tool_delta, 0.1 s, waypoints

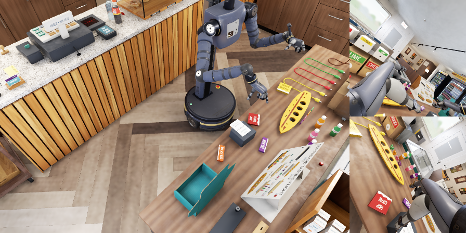R 503 1162 1050, -4 96 -29, 95 -6 -32, 72, tips 15 -12 123, 15 106 124, 6 44 75, -10 41 66, -21 39 60. L 813 1061 1427, -52 3 -85, -81 30 51, 72, tips 15 12 123, 15 -105 124, 6 -44 75, -10 -40 66, -21 -39 60. Base. Camera 1349, -1 78 62, 100 2 0

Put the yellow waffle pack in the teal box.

R499502499503496494499t500500500i500500500m500499500r500499500l501500500 L500500500500500500499t500500500i500500500m500501500r500500500l500500500
